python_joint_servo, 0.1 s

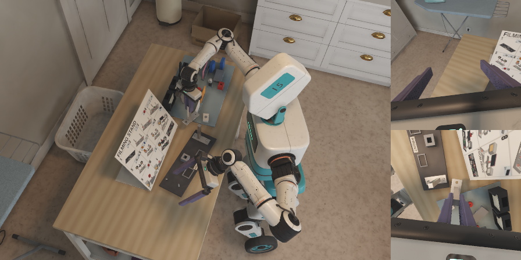R joints 115 61 -105 116 -76 92 13, 395 -275 197, -1 0 -100, 64 -77 -1, 15. L joints 151 59 -117 129 -97 78 73, 481 256 389, 75 8 -66, 10 -100 -1, 128. Torso joints 334. Base. Camera 507 923 1780, -7 -56 -83, -100 10 2
right.servo_j([2.000, 1.066, -1.825, 2.017, -1.322, 1.605, 0.231])
right.gripper.move(0.015)
left.servo_j([2.631, 1.031, -2.034, 2.252, -1.696, 1.356, 1.278])
left.gripper.move(0.128)
torso.move(0.334)
base.move(0.000, 0.000, 0.000)

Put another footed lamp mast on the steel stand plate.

right.servo_j([1.984, 0.865, -1.847, 1.905, -1.302, 1.523, 0.545])
right.gripper.move(0.000)
left.servo_j([2.630, 1.034, -2.035, 2.255, -1.697, 1.354, 1.277])
